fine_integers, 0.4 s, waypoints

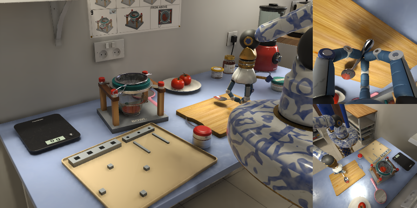R 394 -241 62, -1 1 -100, 7 100 1, 6, tips 0 -15 132, 5 5 132, -9 5 130. Base. Camera -169 693 526, 69 -60 -42, -65 -76 1
39373,-24141,6227,-1050,-31345,-129,551,0,-1544,13222,480,457,13220,-878,518,13021,0,0,0

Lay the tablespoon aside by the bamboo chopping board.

39053,-24877,3217,-1031,-31383,1,0,0,-1264,13043,206,73,12899,-728,466,12941,10,20,1
